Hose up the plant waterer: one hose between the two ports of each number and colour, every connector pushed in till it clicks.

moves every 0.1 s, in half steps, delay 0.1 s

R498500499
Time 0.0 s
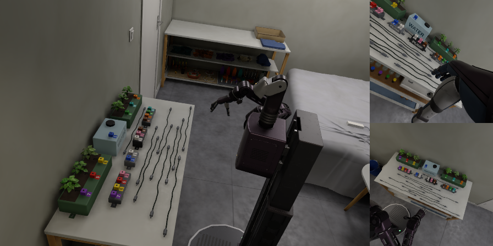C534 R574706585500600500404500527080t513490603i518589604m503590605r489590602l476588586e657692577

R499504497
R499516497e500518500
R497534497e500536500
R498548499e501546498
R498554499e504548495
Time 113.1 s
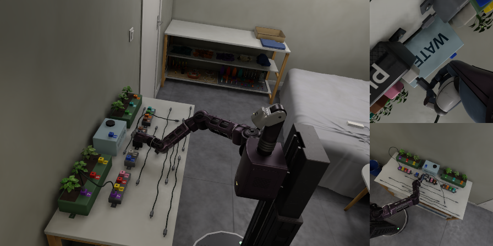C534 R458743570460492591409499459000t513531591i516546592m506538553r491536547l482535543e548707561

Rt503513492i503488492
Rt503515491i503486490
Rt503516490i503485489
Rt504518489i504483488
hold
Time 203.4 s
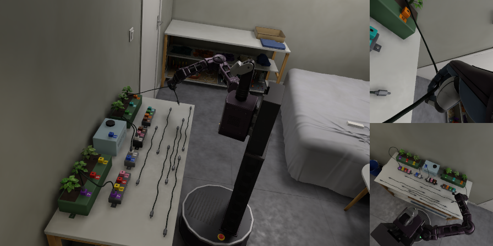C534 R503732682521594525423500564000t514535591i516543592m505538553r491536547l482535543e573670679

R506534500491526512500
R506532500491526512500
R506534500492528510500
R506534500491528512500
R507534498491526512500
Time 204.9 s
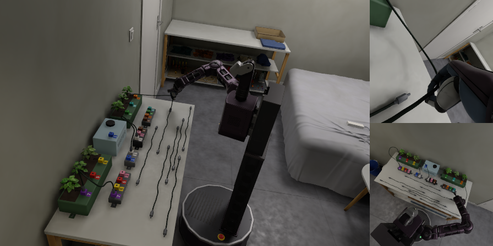C534 R505750682508600504460500591000t514535591i516543592m505538553r491536547l482535543e571680680

hold
Rt497498502i501497500m499499501r500499502l501499502
Rt493488505i500501502m500500503r500499503
Rt494491505i500505503l501500502
Rt495492504i500505503m500500503r499499503l500500502
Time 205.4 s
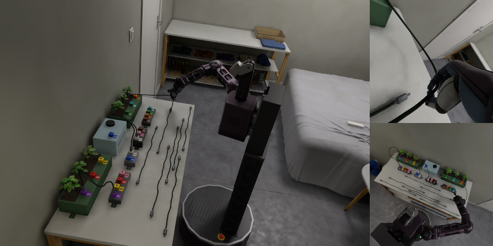C534 R505750682508600504460500591000t510530594i516542593m505537554r491535549l482534545e571680680

Rt497494504i500505503m499500503r499500503l500500502
Rt498494503i501505502m499500503r499500503l501500502
Rt498494503i501506502m500500503r499500503l501500503
Rt497494502i501506502m500500503r499500503
Rt497494502i500506502m500500503r499500503l501500503
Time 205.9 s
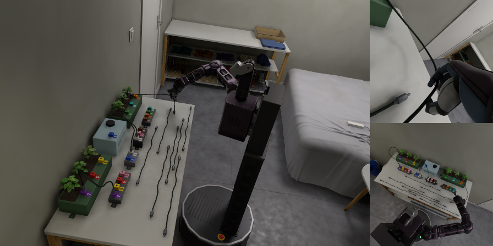C534 R505750682508600504460500591011t505520600i517551597m505537559r490535553l482534548e571680680

Rt497494502i500506502m500501503r500500503l501500503
Rt498495502i500506502m500501503r500500503
Ri500506502m500501504r500500503l501500503
Rt499497502r500501503
Rt499497501i500503501m500501504r500501503l501501503
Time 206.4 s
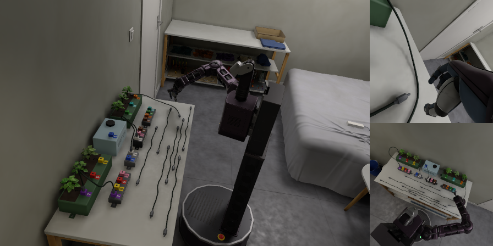C534 R505750682508600504460500591024t501513602i517560600m504538564r490535558l482534552e571680680

Rt499496501i500503501m500501504r500501503l501501503
Rt499495501r500501503l501501503
Rt499494501i500502501m500502504r500501503l501501503
Rt499494500i500502501m500502504r500501503l501501503
Rt499492499r500501503l501501503
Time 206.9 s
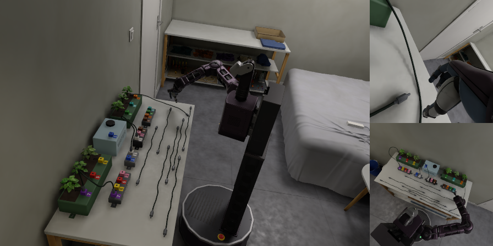C534 R505750682508600504460500591033t500506604i517564602m504540569r490537563l482535557e571680680

Rt498491499i500502501m500502504r500501503l501501503
Rt499492499m500502504r500501503l501501503
Rt499493498i500502501r500502503l501501503
Rt499495499m500502504r500502503l501501503
Ri500502501m500503503r500502503l500501503
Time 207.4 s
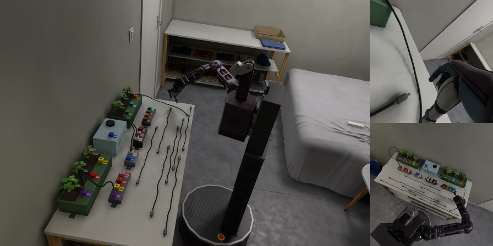C534 R505750682508600504460500591047t498495602i517567603m504543575r490540568l483536561e571680680

Rm500503503r500502503l500501503
R501496498500496500500t512505502i496503491m501493486r502493487l499496488
R501492498500488500500t514510498i496499487m501492485
R501486498501478498500t513514492i496498489
R501480496503470497500t506513488i499494495
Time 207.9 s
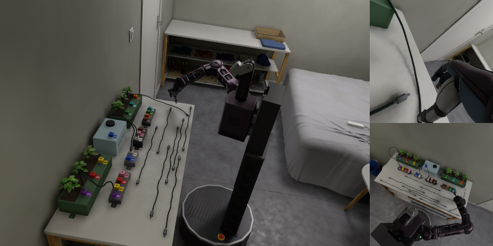C534 R505749682508600504455500589040t509499603i514567594m505538565r492534558l482533552e572680681

R500474496503464497500t502510490i500494499l500500499
R499472497504462495500t502509495
R499472497505462493500t502511498i501495500
R500472496507462494500t501506499e520482503
R499476487509462493500
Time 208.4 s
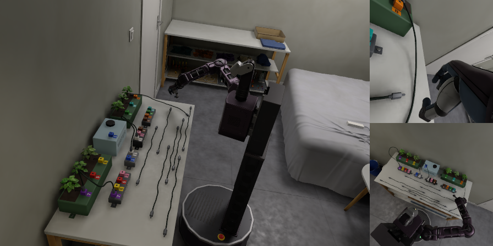C534 R505743682510599510429500571019t514516591i514560592m505537563r492533556l482533550e578678683

R495486479509462493500
R493498474512464492500t500501500
R494510472514464491500
R494520470516466491500t501503500e489516500
R494524470520468493500t500501499i500498499r500500499e484520498
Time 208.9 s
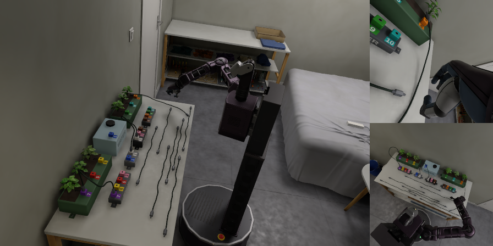C534 R504741678512597523412500547016t514519591i514558592m505537563r492533556l482533550e579675682

R495528474523470492500t501502500i499500500e480518497
R495530479527472491500t500501500e475512492
R496532483529474492500i500501500e473514492
R499534487530478494500e470514488
R501532492530482494500
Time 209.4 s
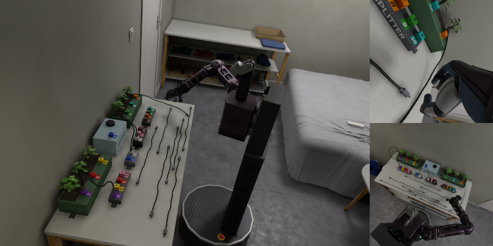C534 R502749673510587548402500520014t514521590i514558591m505537563r492533555l482533550e573679681

R501530496527488496500
R499524497525492497500
R500520496520494497500
R501514496516496498500
R501510498511498500500
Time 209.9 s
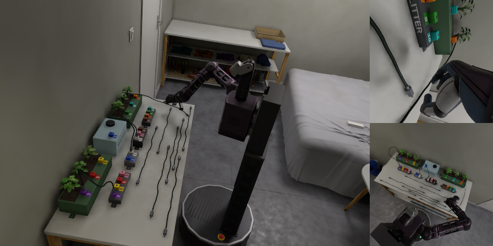C534 R502755673508576565401500512014t514521590i514558591m505537563r492533555l482533550e566683678

R501504498506498500500
hold
hold
R501520503503500499500
R502542507
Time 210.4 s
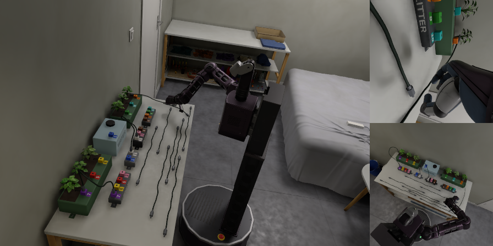C534 R502756673507572569401500510014t514521590i514558591m505537563r492533555l482533550e564684677

R502556507503498499500e489528496
R500550504
R502538501
R501526496
R501512498
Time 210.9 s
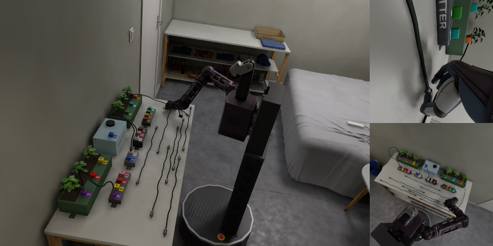C534 R502767675507571570400500509014t514521590i514558591m505537563r492533555l482533550e561691676

R501502498
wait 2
Rt501505500i500496500
hold
Ri500496500
Ri501496500
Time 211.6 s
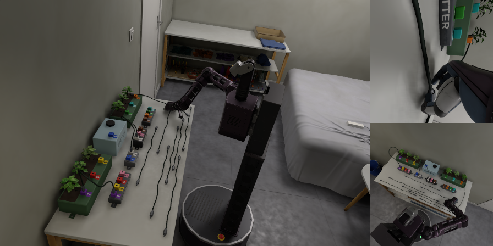C534 R502769674507571570400500509010t514524590i514556591m505537563r492533555l482533550e561692676

Ri501496500
Rt500497500i500496500
Rt500496500i500496500
Ri500496500
Ri500496501
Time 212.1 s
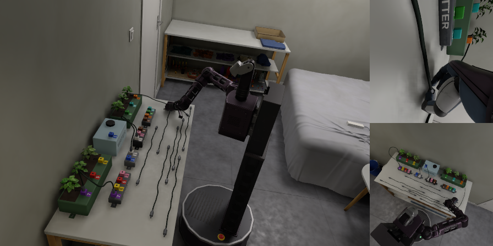C534 R502769674506571570400500509007t514524590i515552591m505537562r492533555l482533550e561692676

Rt501500500i500500501
Rt501507498i501495497m500500499r500501499l500500499
Rt501514495i502489494m500500497r500500498l501500498
Rt502517493i503486491r500500497
Rt502512495i502490495m500500497l501500498
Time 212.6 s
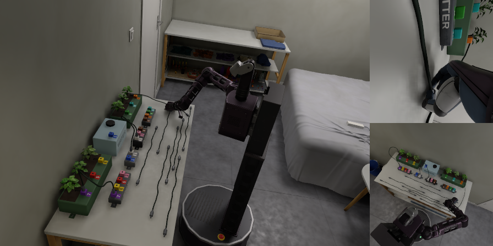C534 R502769675507571570400500509000t514529588i516545589m505537561r492534554l482533549e561692676

R501490498t501506498i501495498m500500497r500500498l501500498
R499472497t501504499i501496499r500500498l500500498
R493454497496502500500i501495499m500500497r500500498l500500498
R483444494486506503500t501505498r499500498l500500498
R486436492475510503500t501506498i501494498m500500497r499500498e524456511
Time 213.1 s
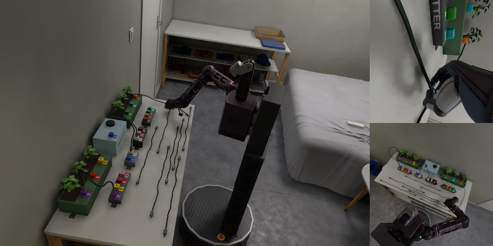C534 R501763674507573568401500510000t515530589i517545590m505537556r492533551l483533546e562690676

R498432495468512505500i500494497r500500498l500500498e537452516
R522434500464514505500t501507497m500500498r500501498
R547444505463514507500i500494497m500501498l500501499
R564452507463514507500l500501499
R567454509462514509500t501509496i501492496r500501499e612510537
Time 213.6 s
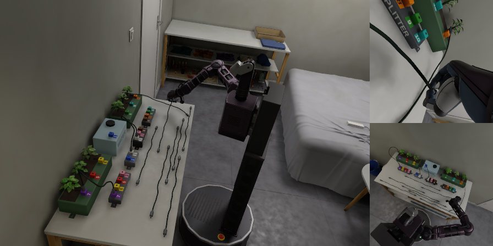C534 R506749674509590544402500521000t514529590i516544591m505537553r492534548l482533544e574680682

R548448504462514509500t502511495i502490495l500501499
R513440499464514510500t502512494i501489493r500501499
R473440492466514510500t502511495i499491495
R447448488465514512500t501508497i500493496r499501499l500501499
R434458487465514512500
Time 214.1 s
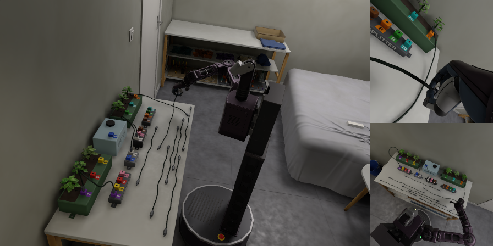C534 R510735673504599512406500533000t514530590i516544591m505538553r492535547l482534543e592680687

R430462488465514514500
R430466488465514514500r500501500
R430468488466514517500
R428472487468514517500i498493496e462496487
R426476486468514517500t501509496
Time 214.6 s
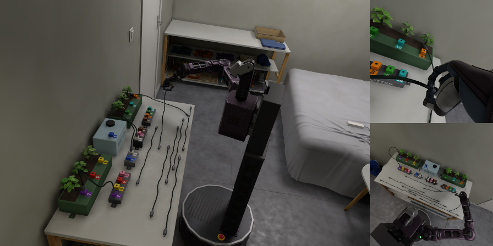C534 R494727670493598484410500543000t514530590i519544591m505538553r491536547l481535542e583678684

R423480488467514519500t502510495i499491494
R423488488467516519500t501512494i499489493
R423494489468516522500t502514493i500487492
R421498489470514523500t503515492i503486490
R422502491470514523500t503516491i503485489
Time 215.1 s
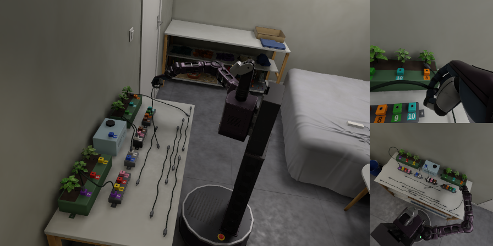C534 R471723666472586457417500555000t514531590i516544592m505538553r491536547l482535542e572681681

R423504489470514523500t503517490
R423506488472514523500
R424508486471514525500e448536467
R427516478473516526500
R437526469473516526500
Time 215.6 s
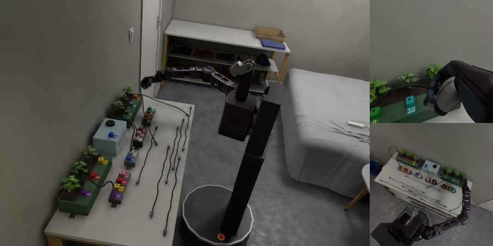C534 R451724663451564441424501564000t514531590i516544591m505538553r491536547l482535542e559690674

R450532463476512523500
R465530469482510519500
R477522476488508515500t502514492i503486491
R486514482492504510500t502510495i502490494
R492506488496502505500t501508497i501492496
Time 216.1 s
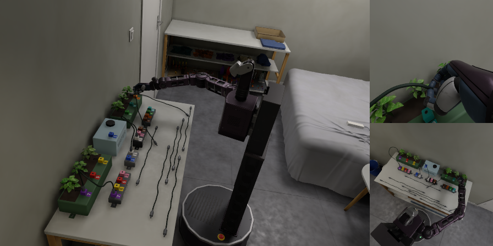C534 R440730656436544437430500571000t514531590i516544591m505538553r491536547l482535542e550698666

R498502493
hold
Ri497493496
Rt501508496i496494496
hold
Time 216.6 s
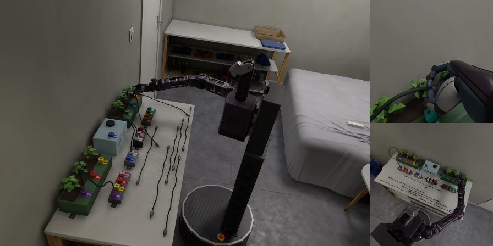C534 R439731655435543437430500572000t514531590i521543592m505538553r491536547l482535542e549700665

hold
hold
hold
hold
hold
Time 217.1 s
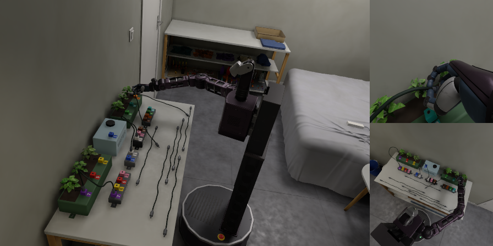C534 R439731655435543437430500572000t514531590i520543592m505538553r491536547l482535542e549700665

hold
R504488500
R507476503
R509470505
R509472505
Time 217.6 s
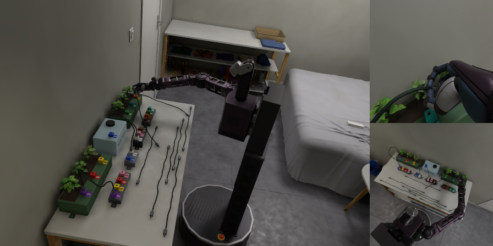C534 R440728656435543437430500572000t514531590i520543592m505538553r491536547l482535542e550699666

R506482500
hold
hold
hold
hold
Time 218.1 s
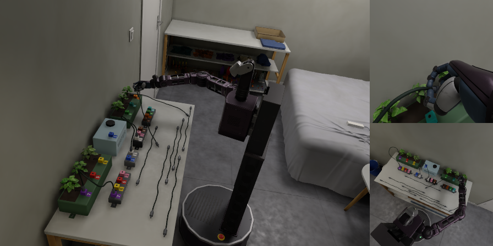C534 R440725657435543437430500572000t514531590i520543592m505538553r491536547l482535542e551697668

hold
hold
R512498507
R523498518
R529498524
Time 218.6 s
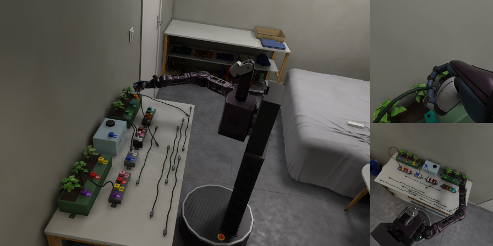C534 R441725658435543437430500572000t514531590i520543592m505538553r491536547l482535542e552697668

R528498522
R517498511
R507498503
hold
hold
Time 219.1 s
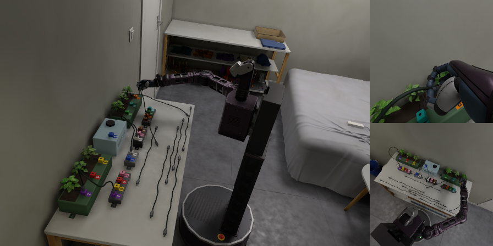C534 R446725662435543437430500572000t514531590i520543592m505538553r491536547l482535542e557697672

hold
R483512468489502496500
R465524441479502492500
R457532434478502491500t502509496i498492495
R463530445479500492500t501508496i497493495
R474532458485500494500
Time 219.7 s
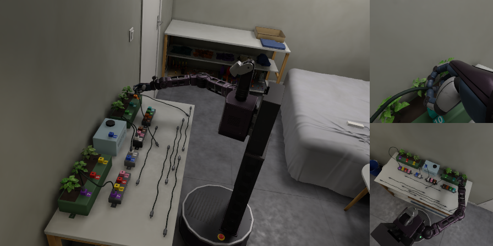C534 R440729653437539433431511572000t514531590i519543592m505538553r491536547l482535542e550700666

R484530470489500496500t502508496i500492495
R491518484
Ri497494496
hold
Ri499492495
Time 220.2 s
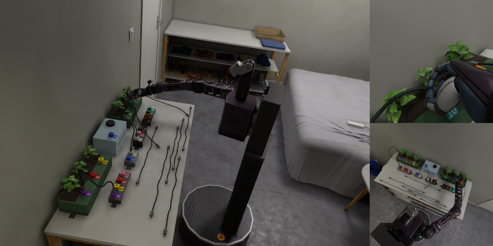C534 R436735647438535430431519570000t514531590i519543592m505538553r491536547l482535542e546706660

hold
hold
hold
hold
hold
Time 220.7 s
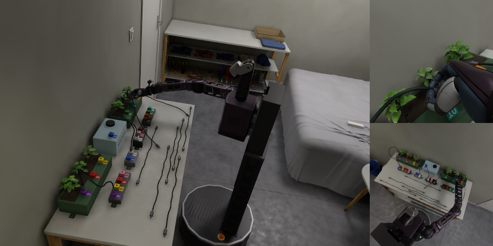C534 R436735647438535430431519570000t513531590i516544592m505538553r491536547l482535542e546706660

R501500498
R501502498502502501500
R501506498
R501506498
R501510496
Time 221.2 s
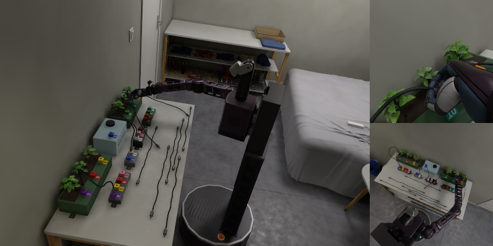C534 R436735647437535431432518571000t513531590i516544592m505538553r491536547l482535542e545705660

R501510496
R501510496
R503510499
R503508499
hold
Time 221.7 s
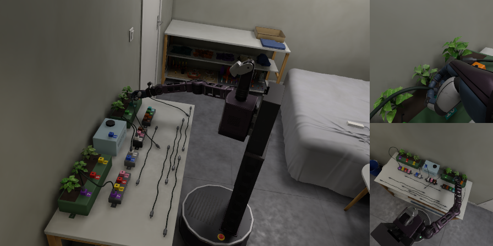C534 R436738647437535431432518571000t513531590i516544592m505538553r491536547l482535542e545708659

hold
hold
hold
R497504497
R494508498
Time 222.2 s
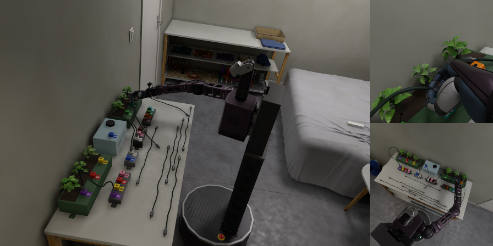C534 R436739647437535431432518571000t513531590i516544592m505538553r491536547l482535542e545708659

R494512498t503509496
R498514499t503511495i502490494
R501516498t503513494i502489492
R502518501t503514493i503487491
R502518501t503516492i503486490
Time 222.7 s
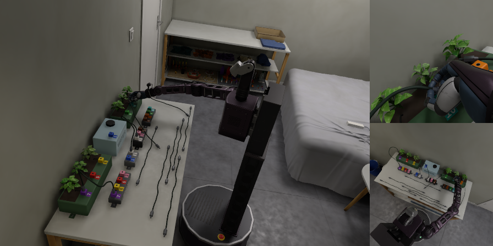C534 R434740647437535431432518571000t513530590i516543592m505538553r491536547l482535542e544711656

R502520501t504517491i503485489
hold
hold
hold
hold
